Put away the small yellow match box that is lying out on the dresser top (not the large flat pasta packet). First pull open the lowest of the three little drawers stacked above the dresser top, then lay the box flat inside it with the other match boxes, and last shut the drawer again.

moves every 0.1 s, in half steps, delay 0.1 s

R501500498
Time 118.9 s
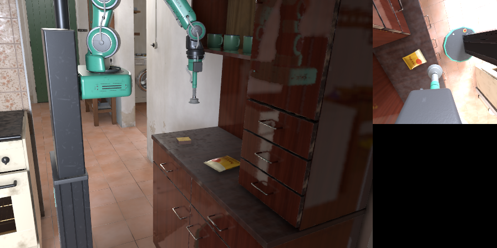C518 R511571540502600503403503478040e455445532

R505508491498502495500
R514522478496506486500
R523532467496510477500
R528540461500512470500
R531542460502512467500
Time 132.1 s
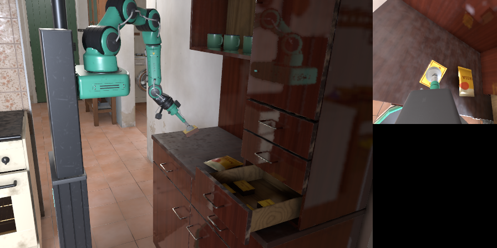C518 R514621605568572511562451438000e462494586

R536470408500496496500
R533472406
R529472404501498498500e531468421
R529474402501498498500e529468413
R527478401
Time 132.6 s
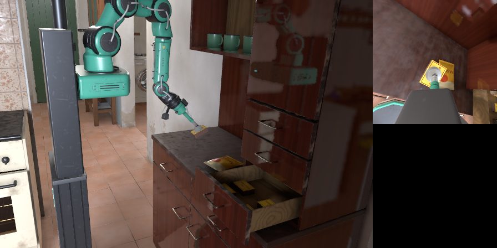C518 R523613578568572513563451440000e474485566

R526480402500498496500
R524480402500496496500
R522482401
R519484399501498498500
R520484401501498498500
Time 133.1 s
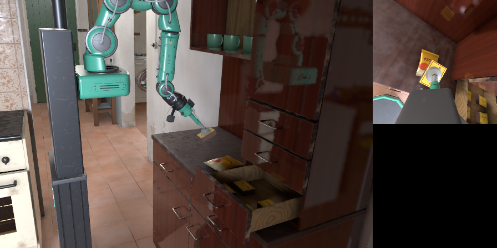C518 R529606550568571515564451442000e481479540

R523486399501498498500
R524488397501498498500
R525490400501498498500
R525490400499496497500
R527492401
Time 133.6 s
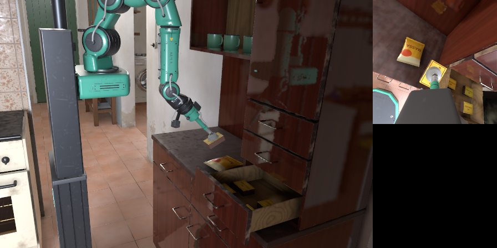C518 R534602522567572517566451443000e479475514

R528496399501498498500
R529498397
R529502397499498502500
R529510402497496510500
R529520404496496520500
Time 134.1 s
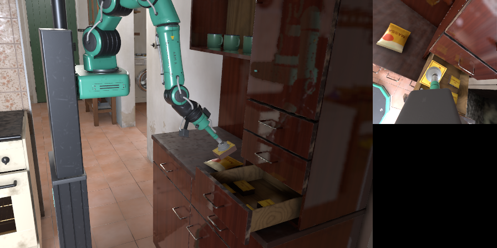C518 R540601494566573518568452445000e476477495

R527540412493496526500
R524566431492498527500
R517576452491498525500
R514568471492498519500
R509546484496500511500
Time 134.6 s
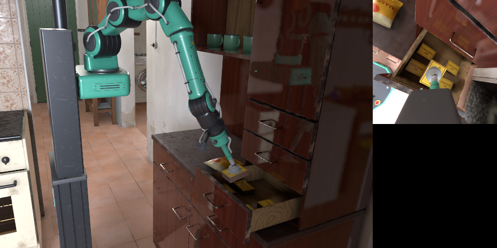C518 R546614473546587515580466450000e484487487

R504520493
R504504497
hold
hold
hold
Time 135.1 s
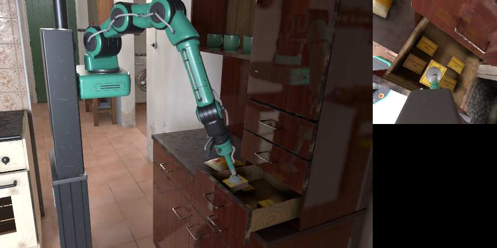C518 R547620471541590513582470451000e487491486

hold
R507502495
R508502493
hold
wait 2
R502526492498498508500
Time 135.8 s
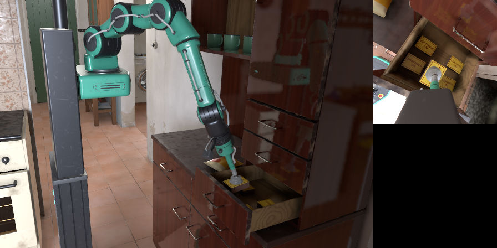C518 R548621470541590513582470451000e487492486

R500554484496498516500
R502564483496500516500
R505558487496500511500
R504544493497500505500
R503530499499500502530
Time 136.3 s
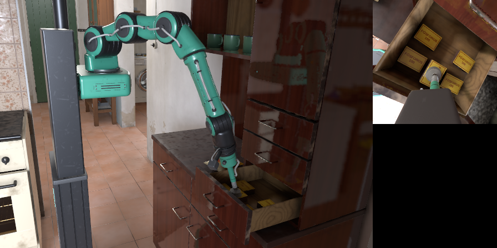C518 R547633467529595510585479452000e491503486

R504514497500500500500
hold
hold
R502502501
hold
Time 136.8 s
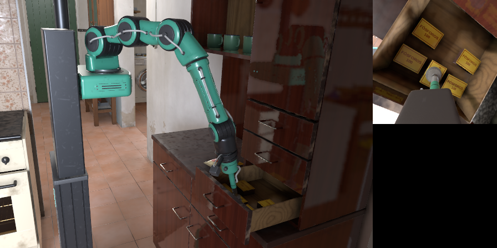C518 R548637467527596510586480453040e492506486

hold
R493474501501500498500
R487448500502502496500
R484420500504504489500
R478404506506504481500
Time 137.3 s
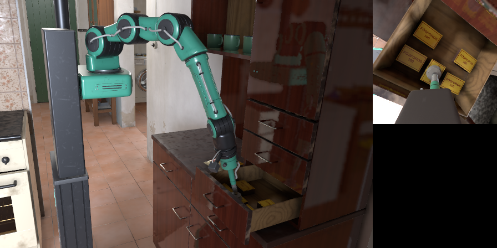C518 R547632467529595510585479452040e490500485

R467400507509500475500
R449410506509496475500
R430434503509498475500
R414460503509502475500
R408484502509512475500
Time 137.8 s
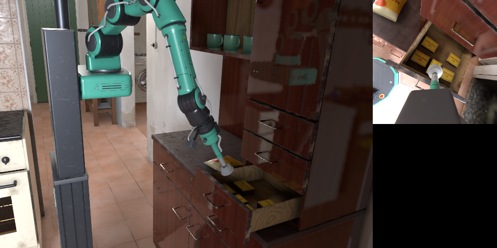C518 R537609468547587515580466450040e475479483

R413502500508522477500
R430520503504528480500
R449534506502530483500
R465548510501532485500
R483556511500532484500
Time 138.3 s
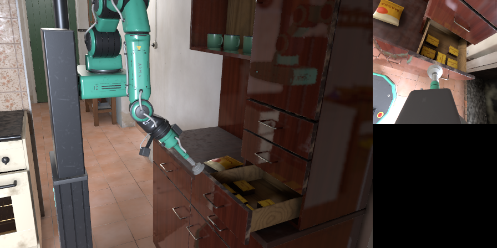C518 R513610469568573508557454432040e460482475

R497564514499532486500
R509566516497532489500
R530552525497526494500
R547534530498518499500
R558516532500510500500
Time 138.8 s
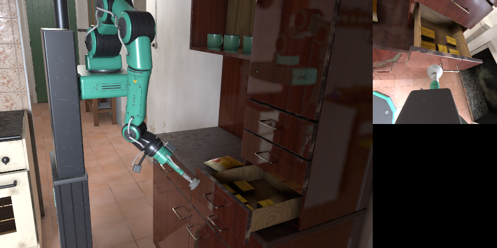C518 R513626473575564487531448420040e466503477

R563506535500504500500
R584496542
R602494547
R611494551
R611494551
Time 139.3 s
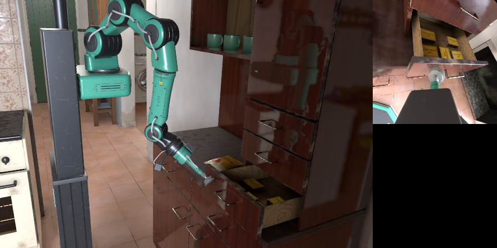C518 R531630482574565483526448418040e483506493

R611492551
R607492550
R600492546
R587492541
R568492530
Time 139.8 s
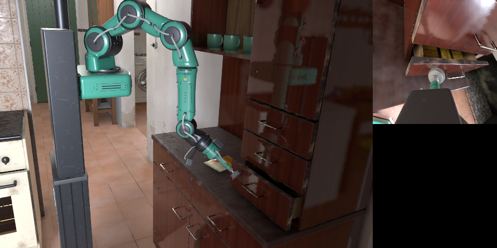C518 R556630494574565483526449418040e493507510

R549492522
R532492513
hold
R525490509496498498500
hold
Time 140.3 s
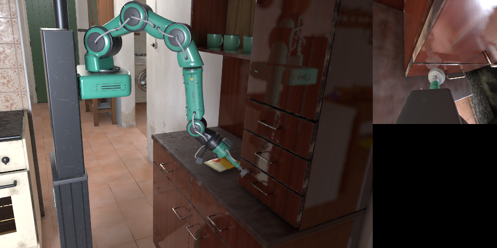C518 R564630498574565484526449418040e495509514

hold
R491470509
R458450509496500500500
R435442506497504501500
R417448502499506502500
